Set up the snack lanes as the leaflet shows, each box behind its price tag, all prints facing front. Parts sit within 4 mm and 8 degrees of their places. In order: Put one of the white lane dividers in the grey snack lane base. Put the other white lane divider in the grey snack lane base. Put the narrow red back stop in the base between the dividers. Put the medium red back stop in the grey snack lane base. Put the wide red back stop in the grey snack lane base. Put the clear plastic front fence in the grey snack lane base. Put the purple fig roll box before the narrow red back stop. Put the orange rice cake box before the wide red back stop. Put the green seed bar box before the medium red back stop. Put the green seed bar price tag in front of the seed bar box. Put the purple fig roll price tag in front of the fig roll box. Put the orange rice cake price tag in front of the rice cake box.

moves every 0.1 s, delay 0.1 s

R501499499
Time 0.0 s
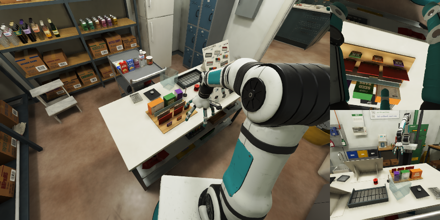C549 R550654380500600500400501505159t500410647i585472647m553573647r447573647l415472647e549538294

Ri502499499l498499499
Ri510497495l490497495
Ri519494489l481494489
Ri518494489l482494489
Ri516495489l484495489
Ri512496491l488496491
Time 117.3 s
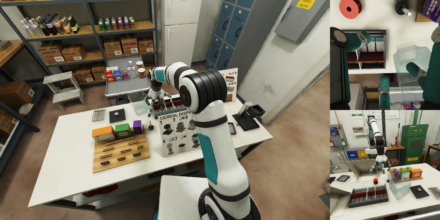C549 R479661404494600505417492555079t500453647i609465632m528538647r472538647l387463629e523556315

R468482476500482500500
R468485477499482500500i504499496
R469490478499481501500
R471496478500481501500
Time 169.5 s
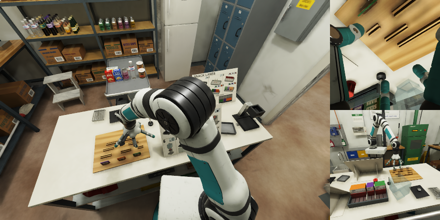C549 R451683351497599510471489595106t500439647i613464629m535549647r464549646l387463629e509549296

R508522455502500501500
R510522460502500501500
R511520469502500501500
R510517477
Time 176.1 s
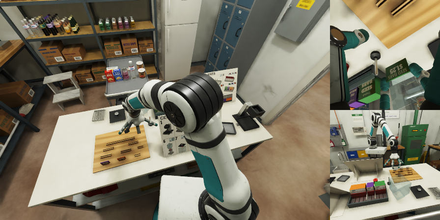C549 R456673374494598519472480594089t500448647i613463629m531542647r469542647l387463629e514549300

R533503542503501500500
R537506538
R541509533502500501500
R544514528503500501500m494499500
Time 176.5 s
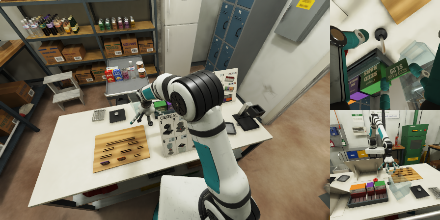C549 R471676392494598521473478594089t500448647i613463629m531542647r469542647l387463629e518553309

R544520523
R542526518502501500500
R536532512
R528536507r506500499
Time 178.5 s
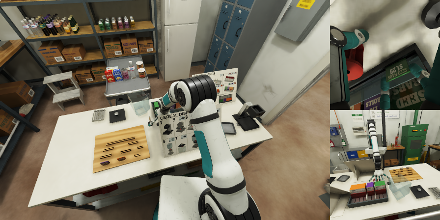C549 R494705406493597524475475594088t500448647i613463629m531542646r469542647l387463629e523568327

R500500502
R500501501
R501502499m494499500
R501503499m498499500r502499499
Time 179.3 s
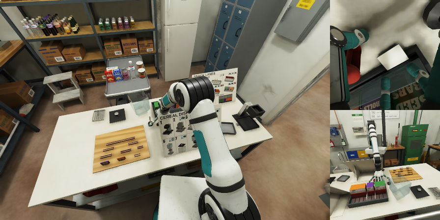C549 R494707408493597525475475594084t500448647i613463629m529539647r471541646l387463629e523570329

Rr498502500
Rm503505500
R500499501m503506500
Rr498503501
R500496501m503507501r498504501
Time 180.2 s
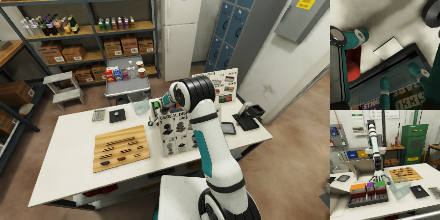C549 R494705408493597525475475594088t500448647i613463629m531540647r469542647l387463629e523569329

Rm502507500
Rm502507500r500502500
Rm502508500
R500498501501500501500r501502499
R500499501
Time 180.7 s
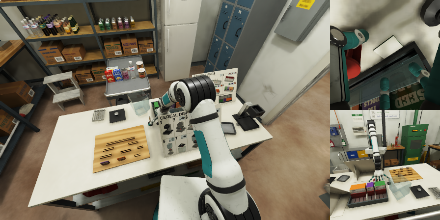C549 R494705408493597524475475593089t500448647i613463629m531541647r468543647l387463629e523568328

R500501502m501508499
R500503502r501501500
R500504502
R500504502
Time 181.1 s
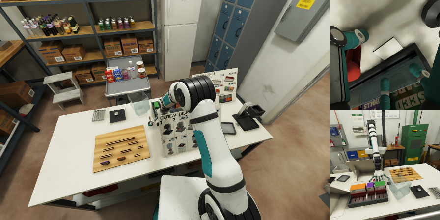C549 R494706408492596525475474593089t500448647i613463629m531542646r469542646l387463629e523569329

R500502502
R500500502
Rm500508501
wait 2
R501498499t500503500m498500500r502498500
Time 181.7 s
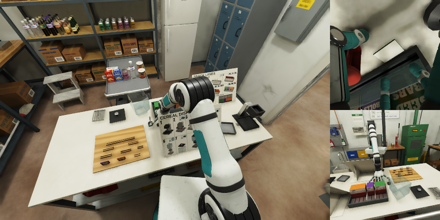C549 R494707408492596525475473593089t500448647i613463629m532542647r469542646l387463629e523570329

R502498496499501500500t500507500m496496500r504495500
R502498493496501499500t500510500m494492500r505492500
R502499490493500498500t500511500m493490500r506490500
R501499489491499497500t500511500m493490500r507490500
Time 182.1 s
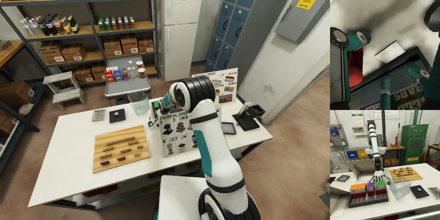C549 R495707405493597522475477594075t500456647i613463629m527538647r473537647l387463629e523569329

R502500488488499496500t500511500m493490500r507490500
R502501488487499496500t500506500m494491500r506492500
R502502488487499497500t500505500m497495500r503496500
R501503490489500497500t500502499m499499499r500499499
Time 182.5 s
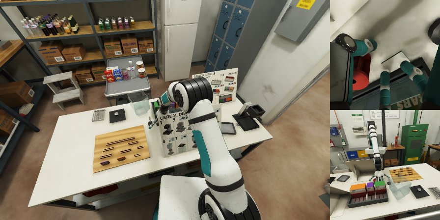C549 R495708401498600507473493596052t500467647i613463629m520528647r480527647l387463629e522572330

R501504493492500498500t500507498i498501502m497496498r502497499l502501502
R501506496495500499500t500501500i500500499m499498500r501499500l501500500
R501506499t500502500i499500500m499498500r501499500l501500501
R501504500t500506498i496501503m496495498r504495498l504501503
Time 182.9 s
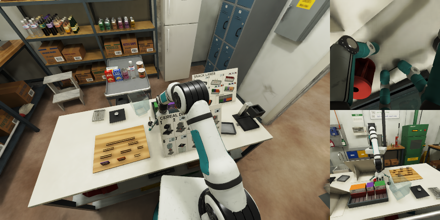C549 R495711397502600493473507596044t500472646i611464630m518524646r482525646l388464630e521577333

R501500500500500500500t500499500i501499499m500500501r500500501l499500499
Rt500497501i501500500m500501501
hold
Ri501500499
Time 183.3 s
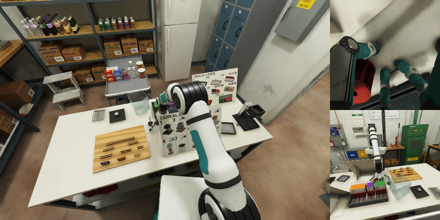C549 R495711398502600493473507596041t500472646i612464630m517523646r483523646l389464630e521578333

R500499501m501502500
R500499502
R500499503m501501500
R500499503r499502500
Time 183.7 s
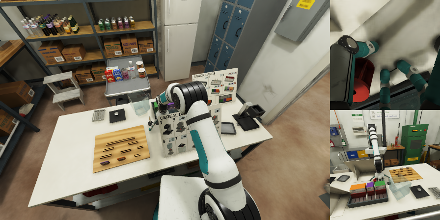C549 R495711398502600493473507596044t500470647i612464629m517524646r483523647l387463629e521578334

R500499502
R500499502
hold
hold
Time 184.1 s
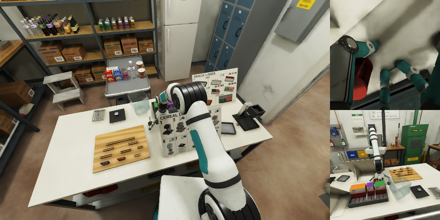C549 R495711400502600493473507596043t500470647i613464629m518523646r482523646l387463629e521579334

Rm500502501r499503501
hold
Rr499504502
Rm500503501
R501499500
R500498500
R500497500501500500500
R501496500502500501500m501503501r499505501
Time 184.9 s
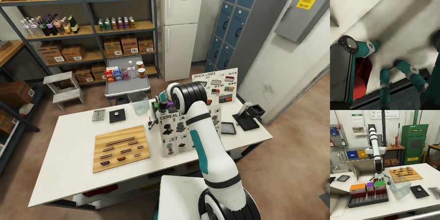C549 R495710400502600494473506596044t500470647i613464629m517524646r482524647l387463629e521579334

R501496499502500501500r499504501
R501495499503500501500m501500500r500499500
R500493500m500499500
R501493500503500500500r501497499
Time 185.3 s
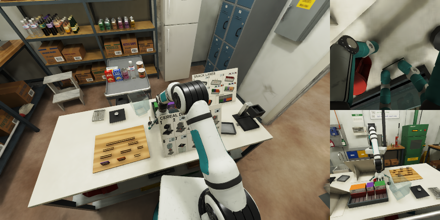C549 R495709400500600497473503596047t500470647i613464629m518526647r482526647l387463629e521577333

R501494500503500501500
R500496500502500501500
hold
hold
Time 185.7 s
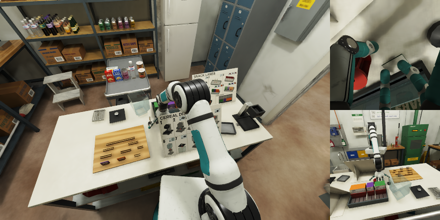C549 R494707401500600500473500596045t500470647i613464629m518525647r482524647l387463629e522574332

hold
R501500502499501500500t500504500m498496500r502497500
R500501506498502500500t500505500m497495500r503496500
R500502508498502499500t500505500r503496500
R500503507498502499500t500503499i500500501m498497499r502497499l500500501
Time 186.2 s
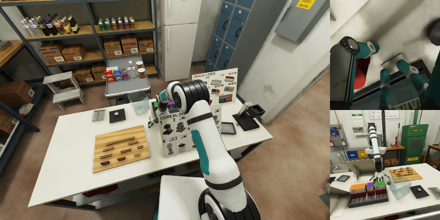C549 R494708403500600498475501597038t500474647i613464629m516522647r484522647l387463629e521577333

R500503504t500509496i498501502m495493496r505493497l503501503
R501504500499501500500t500501499i500500501m499498499r501499499l500500501
R501503499t500504498i497501502m497496498r502497498l502501502
R501503499t500496503i501499499m502502502r498502502l499500499
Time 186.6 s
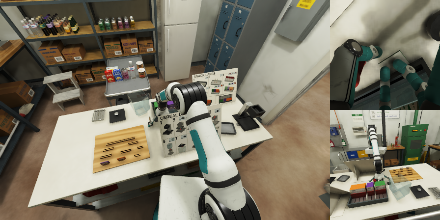C549 R494710404501600496477504597027t500479645i612464630m513517645r487518645l388464630e521580335

Rt500497502l499500499
Rl496499496
Rm501502501
hold
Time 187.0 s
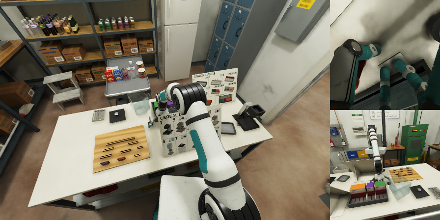C549 R494711405501600496477504597031t500476647i613463629m514518646r486519646l389464631e521581335

hold
R502500496500501500500m501502500r499501500
R503500492500502500500
R503500490500504500500r499502501
R502499490500506500500m501501501
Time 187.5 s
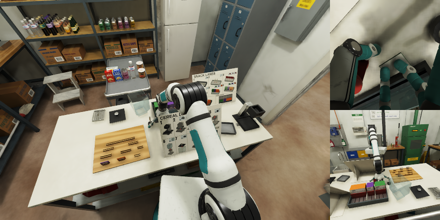C549 R495711403501600496479504598032t500476647i613463629m514520646r486519646l389464631e521579334

R499499490500508500500
R496500489500509500500
R494500488500507500500m500499500r499500500
R493500486500505500500
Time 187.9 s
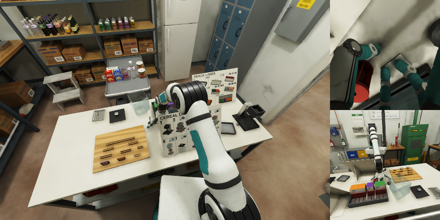C549 R493711398501600497492503600034t500476647i613463629m514520647r486520647l389464631e520576332

R493500484m500499500
R496500482
R500500482r499499500
R502500484
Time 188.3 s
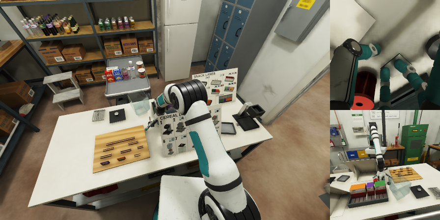C549 R491711392501600497494503600033t500476647i613463629m514519647r486520647l389464631e519574330

R502500488
R502500491
hold
Rr500500501
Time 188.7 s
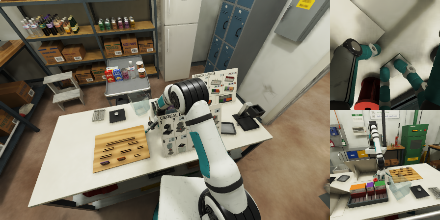C549 R492711388500600497494503600033t500476647i613463629m514519647r485519646l389464631e519571328

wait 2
R501500499
R501500498
R501500496499501500500r500501500
R501500496500502501500
R501500496500502501500
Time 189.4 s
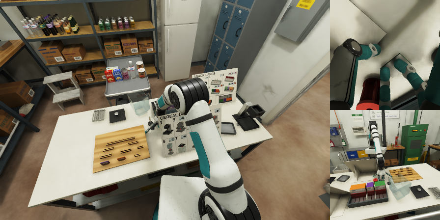C549 R492711387500600497495503600032t500476647i613463629m514519647r486519647l389464631e519571328

R501500496
Rm500501500
hold
hold
R501496499
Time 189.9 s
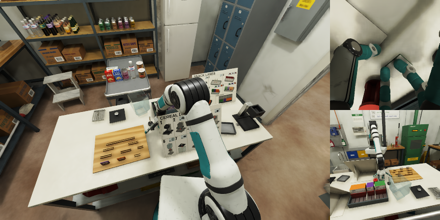C549 R492711386500600497496503600032t500476647i613463629m514519646r486519646l389464631e519570328

R501492500
R499485505501498500500
R497480509502495500500
R497479512502493500500
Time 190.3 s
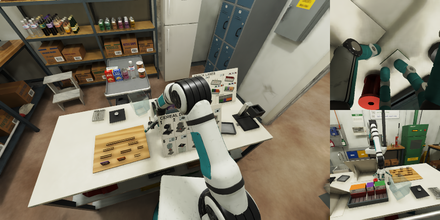C549 R491705388500600498493502600033t500476647i613463629m514520646r486520647l389464631e520568326

R497481513502493500500
R498486510501495500500
R499491506501497500500
hold
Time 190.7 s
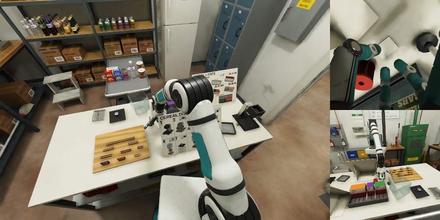C549 R490700393500600500485500599033t500476647i613463629m514520646r486520647l389464631e520567325

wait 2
Rt500497501m502502501r498502501
Rt500481505m511515505r489515505
Rt500458506m524533506r475534506
Rt500445500m531542501r469543501
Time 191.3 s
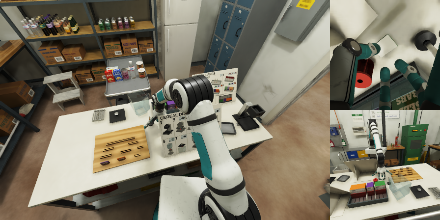C549 R490699393500600500485500599041t500471648i613463629m516523648r483523648l389464631e520567325

Rt500454495m529540495r471539495
Rt500472494r482525494
Rr491513495
hold
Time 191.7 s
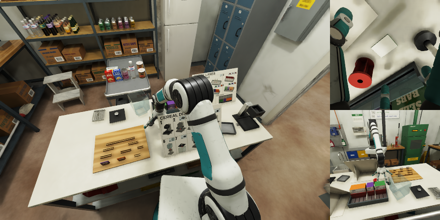C549 R490699393500600500485500599154t500414648i613463629m549568648r451568649l389464631e520567325

hold
hold
Rt500505500m498497500r502497500l498499498
Rt500508500m496494500r504494500
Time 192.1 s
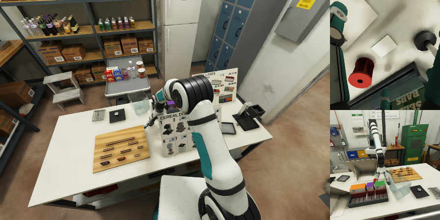C549 R490699393500600500485500599159t500411647i613463629m552572647r448572647l389464631e520567325

Rt500511499m494492500r506492500
Rt500510500m494492500r506492500
Rt500508500m494491500r506492500
Rt500506500m494491500r506491500
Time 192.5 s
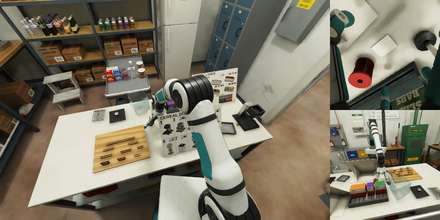C549 R490699393500600500485500599137t500423647i613463629m545561647r455562647l389464631e520567325

Rt500505500m493491500r506491500
Rt500506500m493491500r507490500
Rt500507500m493491500r507491500
Rt500508500m493491500r507491500
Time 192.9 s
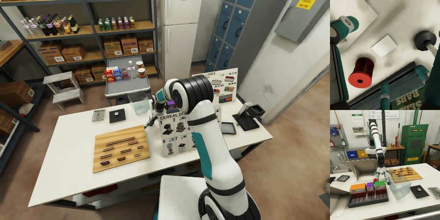C549 R490699393500600500485500599117t500430647i613463629m538552647r462552647l388464631e520567325

Rt500508500m493491500r507491500
Rt500508500m493490500r507490500
Rt500508500m493490500r507490500
Rt500508500m493490496r507490497
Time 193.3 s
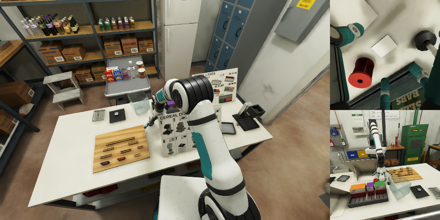C549 R490699393500600500485500599093t500440647i613463629m530541647r470542647l388464631e520567325

Rt500509500m493490492r507490493
Rt500510499m493491488r507491489
Rt500511499m497496494r505494491
Rt500511495m498497494r502497494
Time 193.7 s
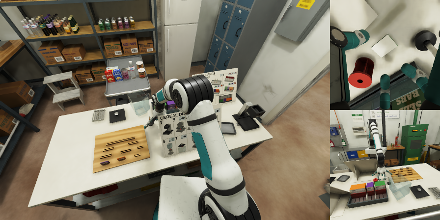C549 R490699393500600500485500599065t500451647i613463629m521529637r479529638l388464631e520567325

Rt500511491m498497496r502497496
Rt500511488r501498497
Rt500509493r502497497
Rt500508499i496502504m496494496r504494496l501500501
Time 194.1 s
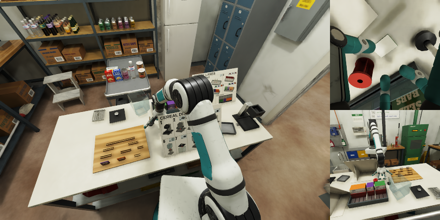C549 R490699393500600500485500599050t500465636i613463629m519526633r481526633l388464631e520567325

Rt500499501i500501500m501500500r499500500l499499499
Rt500500497m501501500r499501501
Rt500502497i499500501m499499500r501499500l500500499
Rt500500498i501499499m501502501r499502501l499500499
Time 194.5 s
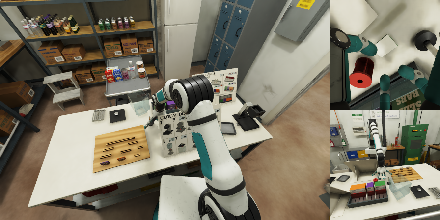C549 R490699393500600500485500599046t500468634i612464630m518525632r482525632l388463630e520567325

Rt500499499
Rm501502501
hold
hold
R501502500
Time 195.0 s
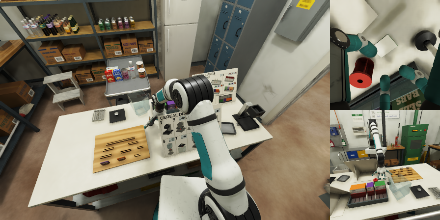C549 R490699393500600500485500599048t500468633i612463629m518526633r481526633l387463629e520567325

R502505501500502500500
R502509503500503500500
R502509503500503500500
R502507502500502500500
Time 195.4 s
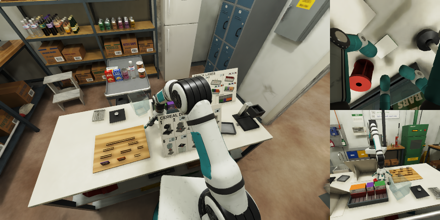C549 R490703394500600500488500599048t500468633i612463629m518526633r481526633l387463629e520569327

R502503501
hold
hold
hold
R501501499
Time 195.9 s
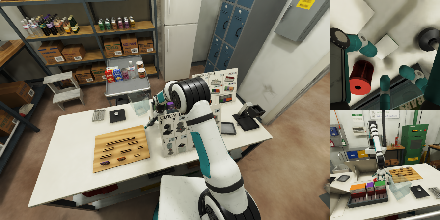C549 R490704395500600500489500599048t500468633i612463629m518526633r481526633l387463629e520570328

R501505499
R501510499500499501500
R501515498500498501500
R501517498500498500500
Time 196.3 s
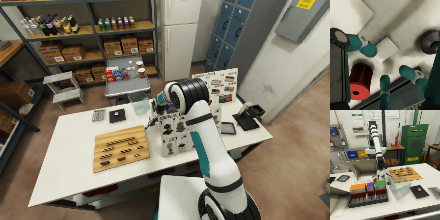C549 R490708395500600500488500599048t500468633i612463629m518526633r481526633l387463629e519572329

R501516499
R501512499
R501506499
R501502499
